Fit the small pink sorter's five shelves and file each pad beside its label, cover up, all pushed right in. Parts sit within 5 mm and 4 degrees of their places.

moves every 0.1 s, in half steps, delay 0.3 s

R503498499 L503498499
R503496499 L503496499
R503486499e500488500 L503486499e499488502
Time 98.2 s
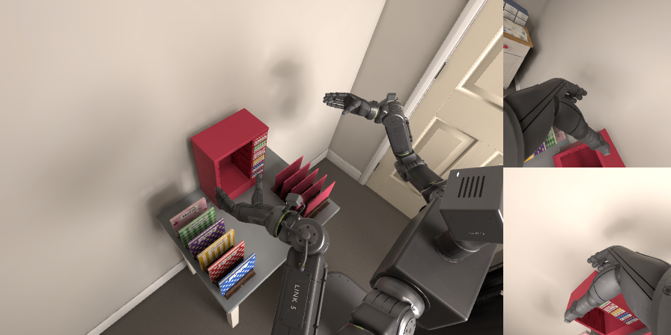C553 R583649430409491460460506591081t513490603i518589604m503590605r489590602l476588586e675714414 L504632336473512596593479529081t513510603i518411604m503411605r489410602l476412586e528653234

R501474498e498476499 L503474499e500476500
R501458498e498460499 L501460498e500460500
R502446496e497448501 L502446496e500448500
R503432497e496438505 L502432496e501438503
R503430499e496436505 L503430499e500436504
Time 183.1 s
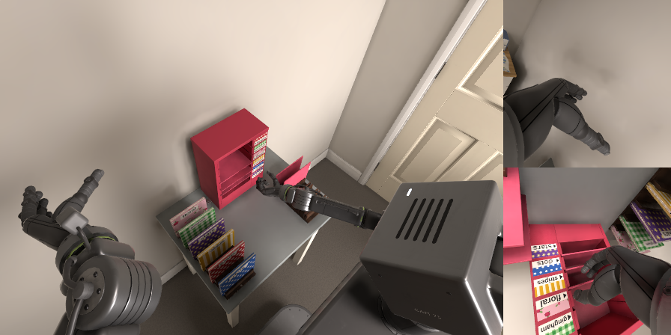C553 R530721405469500595426562476030t513518605i520561605m505561605r492534555l482532550e625692338 L441585303481512597595479521081t513510603i518411604m503411605r489410602l476412586e457606200

R580510537424608575500e433516479
R575508539426608575500e446504516
R566508540427604572500e457496541
R559506540433598568500e459492548
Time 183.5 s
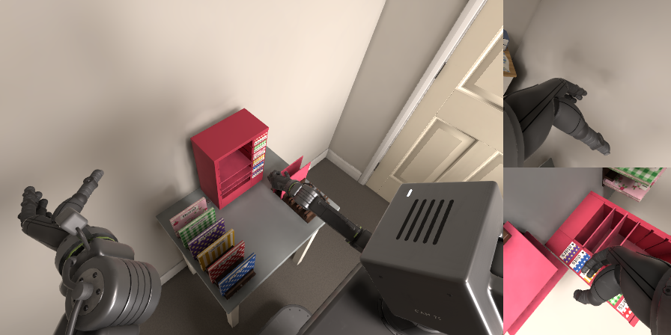C553 R545723410518538591403524509030t513518605i520561605m505561605r492534555l482532550e615701319 L441585303481512597595479521081t513510603i518411604m503411605r489410602l476412586e457606200

R549506533441584560500e470490552
R539506527452570547500e474490543
R525504517467546532500
hold
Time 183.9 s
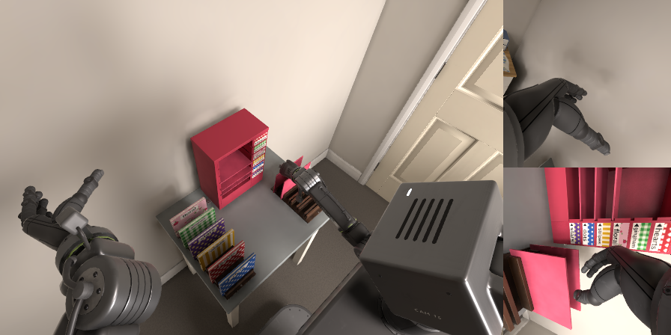C553 R556726415536577552417501555030t513518605i520561605m505561605r492534555l482532550e608701323 L441585303481512597595479521081t513510603i518411604m503411605r489410602l476412586e457606200

hold
hold
R503498499
hold
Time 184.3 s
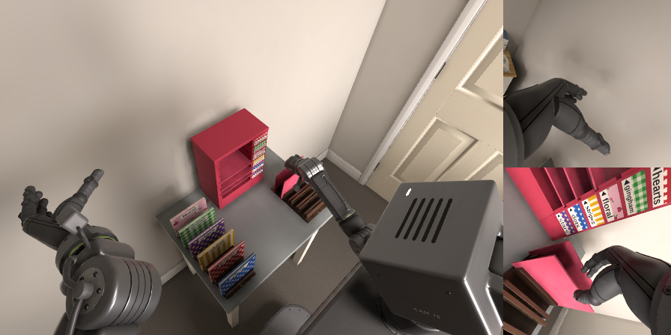C553 R560728417531591528433500574030t513518605i520561605m505561605r492534555l482532550e605700329 L441585303481512597595479521081t513510603i518411604m503411605r489410602l476412586e457606200

R503500499t500503500i500497500m500498500
R504512500t500505500i500494500m500495500
R504524502t500505500
R504538502t500505500i500494500m500495500
R502546501t500505500i500494500m500495500
R503546499t500504500i500494500m500495500
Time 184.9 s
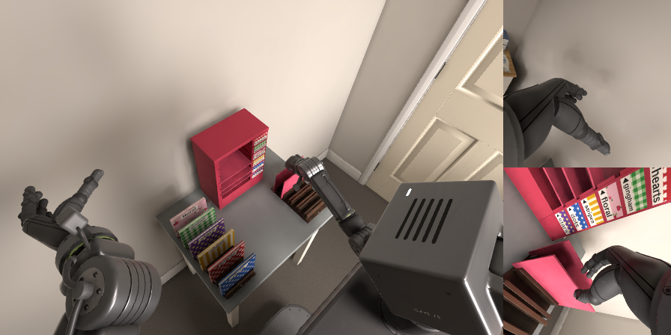C553 R560728417531591528433500575026t513520605i520558606m505559605r492534555l482532550e605700329 L441585303481512597595479521081t513510603i518411604m503411605r489410602l476412586e457606200

R503538499t500505500i500494500m500495500
R503526499t500505500i500494500m500495500
Rt500505500i500494500m500495500
Rt500505500i500494500m500495500
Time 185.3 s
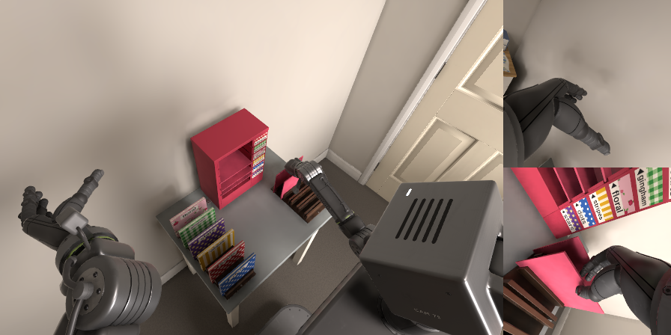C553 R560734418531591528433500575013t513526605i520551606m505553605r492534555l482532550e605700328 L441585303481512597595479521081t513510603i518411604m503411605r489410602l476412586e457606200

Rt500505500m500495500
Rt500501499i500498499m500495500
Rt501509496i498494497m500497498l500500499
Rt502518492i497490496m499495496r500500498l501500498
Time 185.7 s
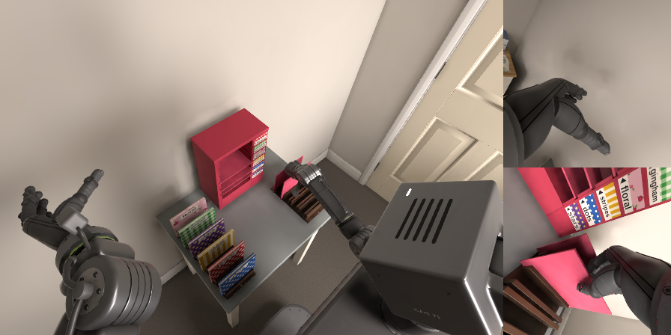C553 R560738418531591528433500575003t513531605i520545606m505547605r492534555l482532550e605701327 L441585303481512597595479521081t513510603i518411604m503411605r489410602l476412586e457606200

R503500499t503525489i497488495m499493494
Rt503523490i497488495m499492495r500500497l501500498
Rl501500498
Rt502522490r500500498
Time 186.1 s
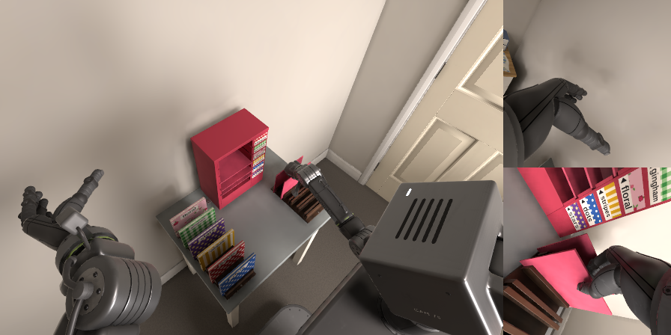C553 R560738418531591528433500575000t513532604i520544606m505544605r492534555l482532549e605701327 L441585303481512597595479521081t513510603i518411604m503411605r489410602l476412586e457606200

Rr500500498l500500498
R501500498501500498500
Ri494488494r499500498l500500498
hold
R503500499500500500500r500500498l500501498
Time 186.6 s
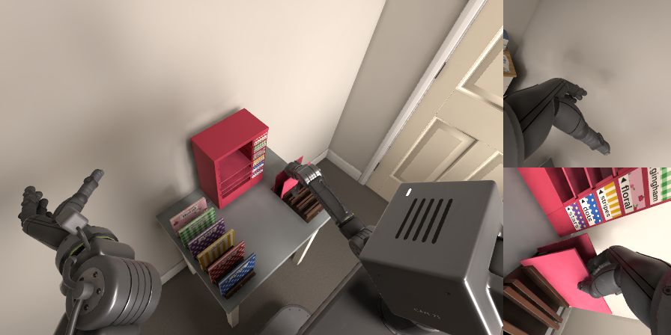C553 R560738418531591528433500575000t513532604i523543606m505544604r492533551l483533546e605701327 L441585303481512597595479521081t513510603i518411604m503411605r489410602l476412586e457606200

R502498501t503522490l501499501
Rm499493497
hold
hold
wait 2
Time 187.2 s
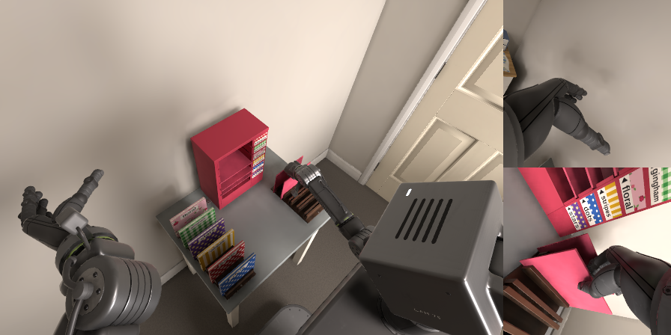C553 R560738418532590528434500575000t513533604i520544605m505544604r492533549l483532545e605701327 L441585303481512597595479521081t513510603i518411604m503411605r489410602l476412586e457606200

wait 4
R502486496
R500470496
R493446491
R488428486500496500500
R489418474500480494500
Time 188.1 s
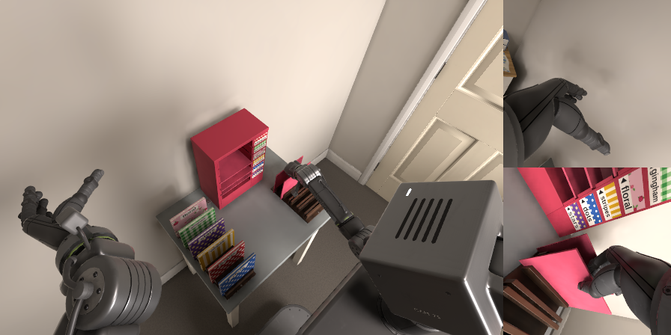C553 R560737417532590528434500575000t513533604i520544605m504544604r492533549l483532545e605701327 L441585303481512597595479521081t513510603i518411604m503411605r489410602l476412586e457606200

R496416462501458487500
R505420446502430475500
R510428433499410465500
R514436424500398452500e623446557
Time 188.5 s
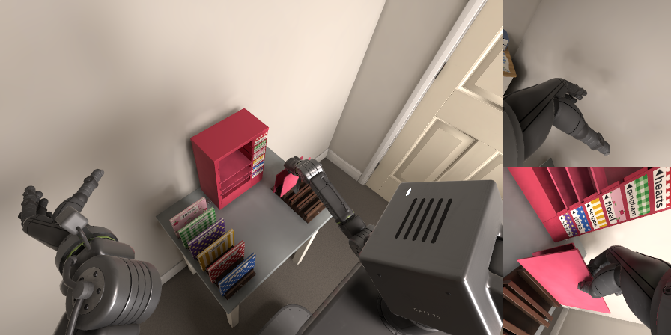C553 R559727415532590530430501571000t512533604i520544605m504545605r492533549l483532545e605700328 L441585303481512597595479521081t513510603i518411604m503411605r489410602l476412586e457606200

R515446417502392442500e639412588
R512458414508392434500e638378611
R509470415516396431500e618356622
R506484418526400431500e583356614
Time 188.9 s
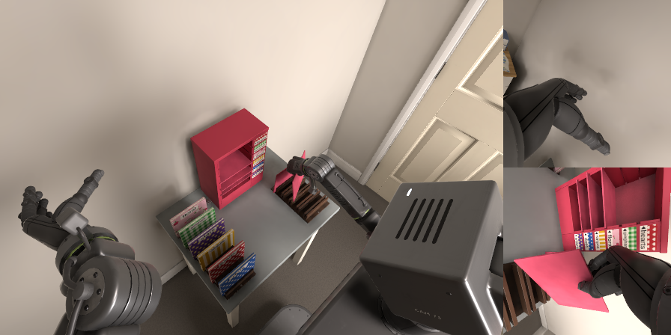C553 R560715406531584546407516534000t512533604i520543605m504545605r492533549l483532545e619697332 L441585303481512597595479521081t513510603i518411604m503411605r489410602l476412586e457606199

R501492425536404435500e550388583
R493500432548406442500e526432547
R483504441558408448500e514468519
R471506449569406459500e511488500
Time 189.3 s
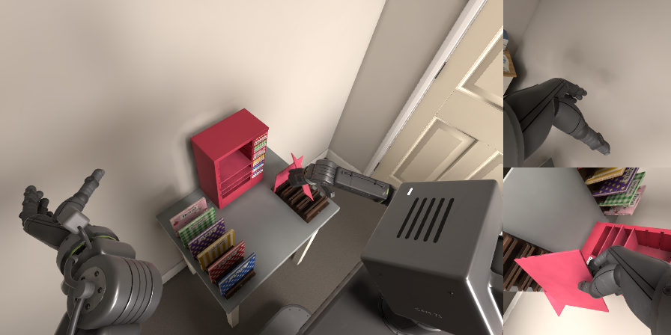C553 R560709394526566571414549486000t512533604i520543605m504545605r492533549l483532545e637678349 L442585303481512597595479521081t513510603i518411604m503411605r489410602l476412586e457606200

R459508457574406468500e514500488
R451508467575402477500e521496487
R443508476572400482500e522486494
R437506489568394487500
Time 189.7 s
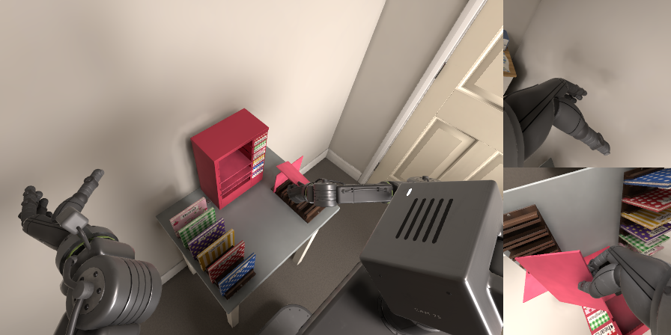C553 R556709386499535594443576470000t512533604i520543605m504545605r492533549l483532545e641670355 L441585303481512597595479521081t513510603i518411604m503411605r489410602l476412586e457606200

R433506500564392487500
R429504514554392484500
R429502525547396480500
R432500533537410478500
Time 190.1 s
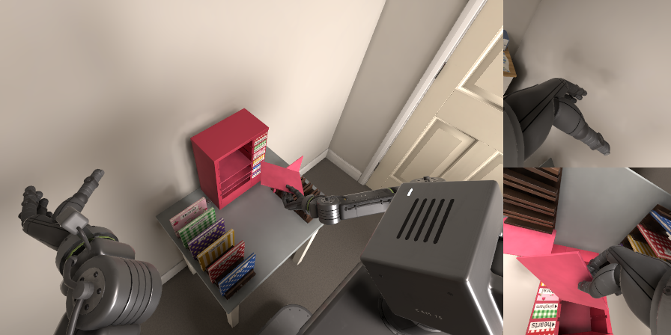C553 R545709383450502587465591478000t512533604i520543605m504545605r492533549l483532545e644668354 L441585303481512597595479521081t513510603i518411604m503411605r489410602l476412586e457606200

R442496536527428481500
R460492529516454487500
R479492519509476493500
R492494508503490497500
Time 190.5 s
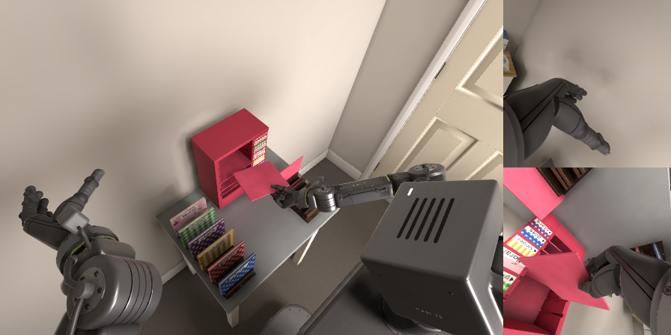C553 R532710385412492548484598489000t512533604i520543605m504545605r492533549l483532546e642661360 L441585303481512597595479522081t513510603i518411604m503411605r489410602l476412586e457606200

hold
hold
hold
R499498502504496500500
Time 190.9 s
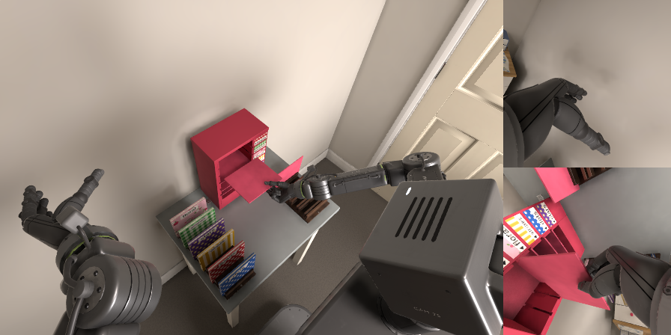C553 R528709387406493533490599492000t512533604i520543605m504545605r492533549l483532546e637656366 L441585303481512597595479521081t513510603i518411604m503411605r489410602l476412586e457606200

R498500504506494500500
R496500505509490499500
R495500507507490499500
R492498508
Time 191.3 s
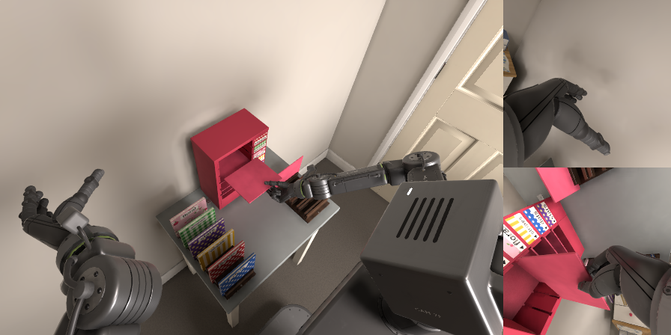C553 R528709387406494532491599493000t512533604i520543605m504545605r492533549l483532546e637656366 L441585303481512597595479521081t513510603i518411604m503411605r489410602l476412586e457606200

R491498511
R491498511
R491498511
R493498512
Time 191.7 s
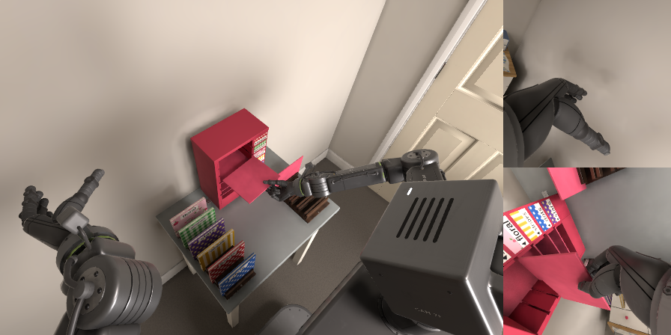C553 R527709389404493528492600496000t512533604i520543605m504545605r492533549l483532546e636655367 L442585303481512597595479521081t513510603i518411604m503411605r489410602l476412586e457606200

R497498514
R498498514
R497498514
R491498511502502501500
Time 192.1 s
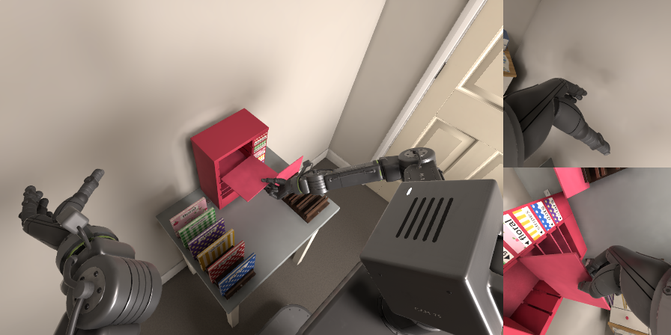C553 R525709391404493527492600496000t512533604i520543605m504545605r492533549l483532546e634654369 L441585303481512597595479521081t513510603i518411604m503411605r489410602l476412586e457606199

R485498509502504501500
R480498507499508502500
R476498505499510502500
R475498507500510500500
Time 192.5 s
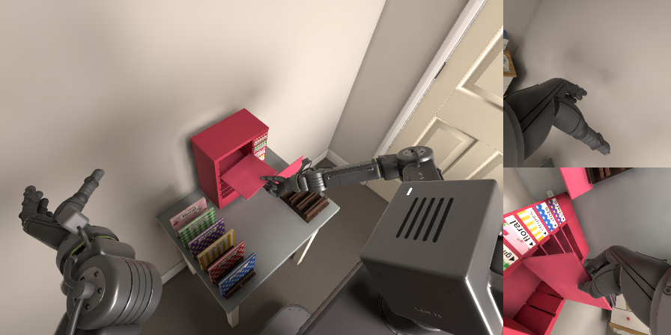C553 R524709393404493528492600496000t512533604i520543605m504545605r492533549l483532546e633654369 L442585303481512597595479521081t513510603i518411604m503411605r489410602l476412586e457606199

R478500506500508500500
R485498505500506500500
R490498502
hold
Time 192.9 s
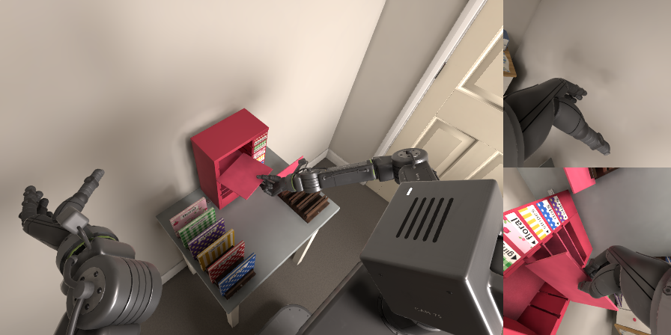C553 R521709394406493532491600497000t512533604i520543605m504545605r492533549l483532546e630656370 L441585303481512597595479521081t513510603i518411604m503411605r489410602l476412586e457606199

hold
hold
R504498495
R508498490
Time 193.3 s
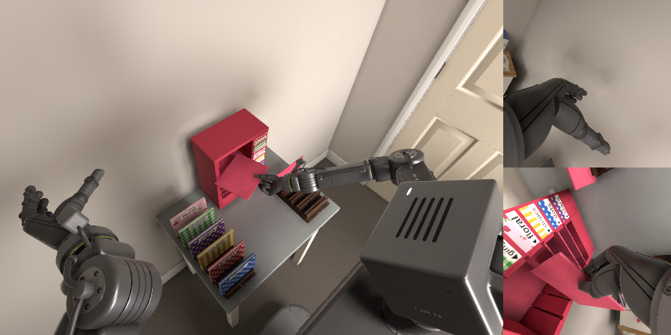C553 R519709395406493534491600497000t512533604i520543605m504545605r492533549l483532546e628657370 L441585303481512597595479521081t513510603i518411604m503411605r489410602l476412586e457606199

R513498484
R520498478
R525500471
R529500467
R532500465
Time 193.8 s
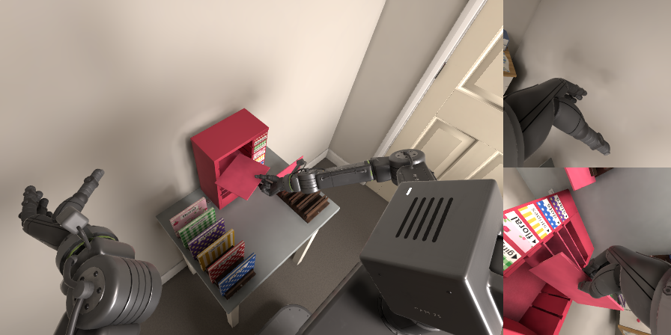C553 R520709394406493534491600496000t512533604i520543605m504545605r492533549l483532546e629658370 L441585303481512597595479521081t513510603i518411604m503411605r489410602l476412586e457606199

R532498464
R529498467
R527498470
R521498474
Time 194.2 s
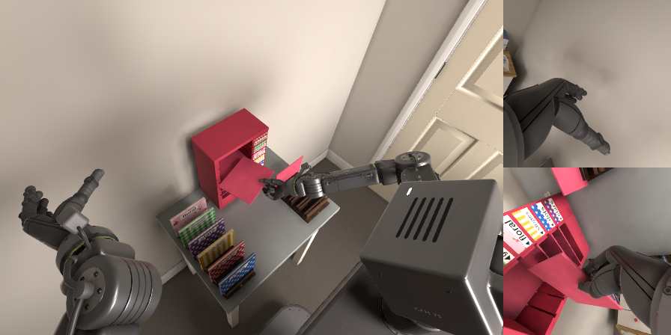C553 R524709390406493534491600497000t512533604i520543605m504545605r492533549l483532546e633658368 L441585303481512597595479521081t513510603i518411604m503411605r489410602l476412586e457606199

R517498481
R511498489501504503500
R504498495501506503500
R500500500501512503500
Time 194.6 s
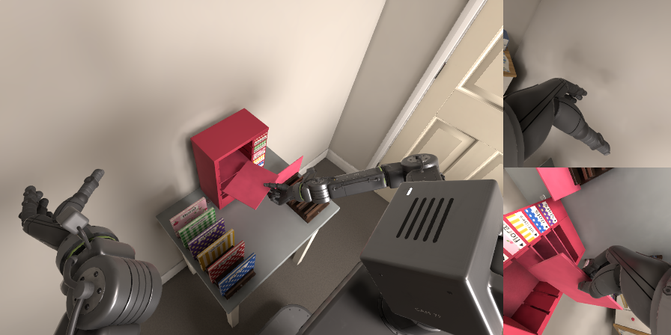C553 R528709385406493534491600497000t512533604i520543605m504545605r492533549l483532546e637657366 L441585303481512597595479521081t513510603i518411604m503411605r489410602l476412586e457606199

R498500504501518503500
R498500506500524504500
R498500506500526504500
R496500505500526504500
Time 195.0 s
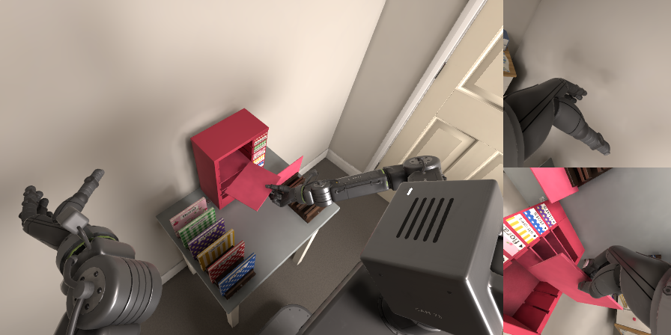C553 R529709384407492537490599497000t512533604i520543605m504545605r492533549l483532546e638658364 L441585303481512597595479521081t513510603i518411604m503411605r489410602l476412586e457606200

R495498507500526504500
R496498505501522503500
R497498503501516503500
R500500500499510502500
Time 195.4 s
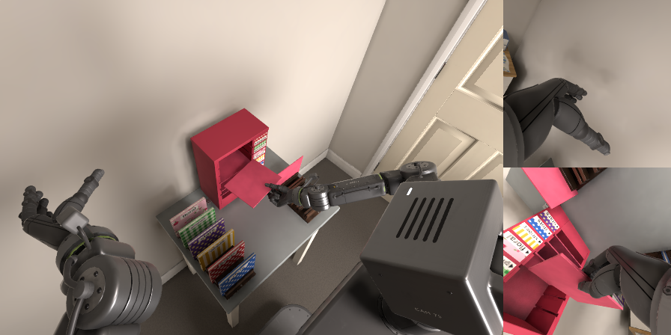C553 R529709385413490548488599499000t512533604i520543605m504545605r492533549l483532546e637663363 L441585303481512597595479521081t513510603i518411604m503411605r489410602l476412586e457606200

hold
hold
hold
R499498502501496503500
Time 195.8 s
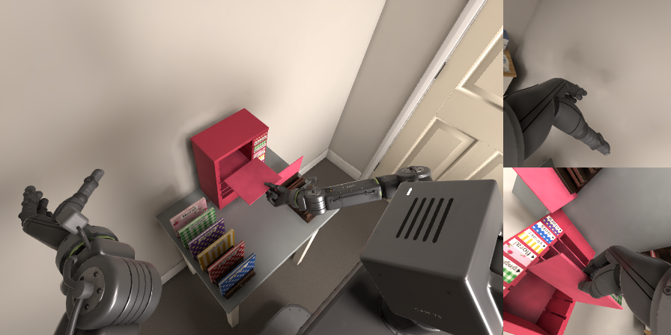C553 R528710386418489556487599500000t512533604i520543605m504545605r492533549l483532546e635666361 L441585303481512597595479521081t513510603i518411604m503411605r489410602l476412586e457606200

R498496506501492503500
R496496509500490504500
R495498511498490504500
R494498510
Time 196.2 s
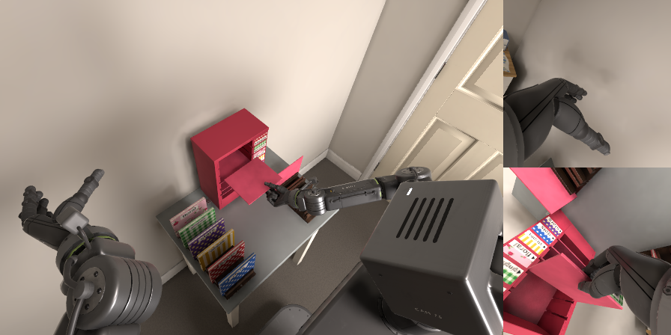C553 R528710387419489557487599500000t512533604i520543605m504545605r492533549l483532546e635667361 L441585303481512597595479521081t513510603i518411604m503411605r489410602l476412586e457606200

R492498510499496502500
R491498511
R491498511
R493498512
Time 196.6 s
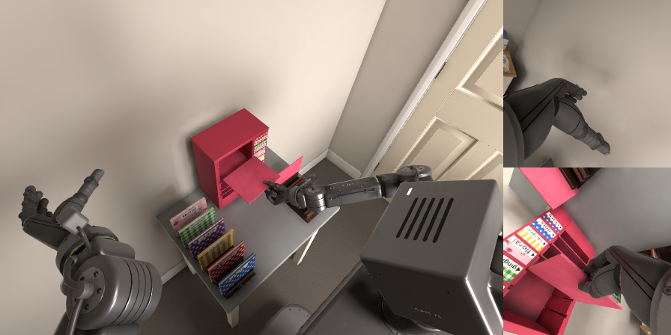C553 R527709388416488553485599499000t512533604i520543605m504545605r492533549l483532546e635665362 L441585303481512597595479521081t513510603i518411604m503411605r489410602l476412586e457606200

R497500514
R498500514
R497498514
R491498511500502500500
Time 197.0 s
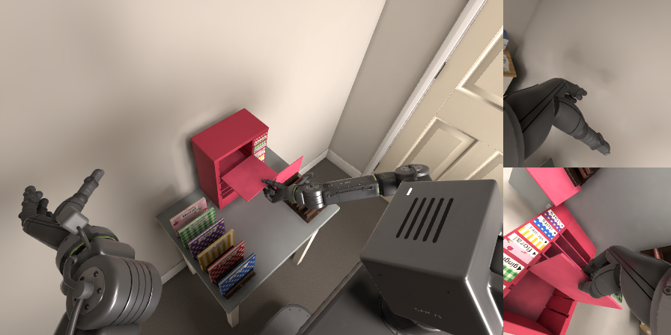C553 R525709390416488552484599498000t512533604i520543605m504545605r492533549l483532546e634665363 L441585303481512597595479521081t513510603i518411604m503411605r489410602l476412586e457606200

R485498509500504500500
R480500507500508500500
R476498505500510500500
R475498507500510500500
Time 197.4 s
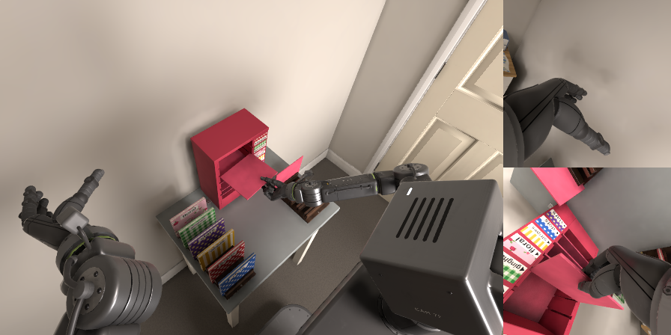C553 R524709392416488552484599498000t512533604i520543605m504545605r492533549l483532546e633665363 L441585303481512597595479521081t513510603i518411604m503411605r489410602l476412586e457606199

R478498506500508500500
R485498505
hold
hold
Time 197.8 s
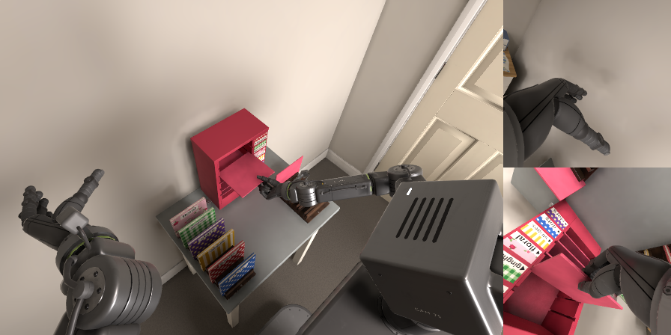C553 R521709394418488556485599499000t512533604i520543605m504545605r492533549l483532546e629668364 L441585303481512597595479521081t513510603i518411604m503411605r489410602l476412586e457606200

hold
hold
R492498510501500503500
R480498522
